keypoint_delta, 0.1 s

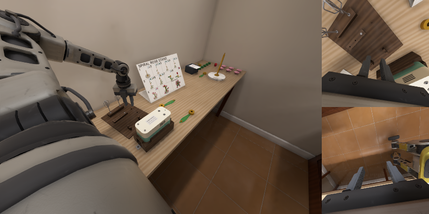R 346 207 -22, 0 100 0, -71 0 -71, 60. L -184 405 478, 0 100 -1, 100 0 -5, 26. Base. Head 45 42. Camera 552, 0 67 74, 100 0 0

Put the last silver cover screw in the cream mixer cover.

R500500500 L458526529498500516502500487 B500500500 E499500
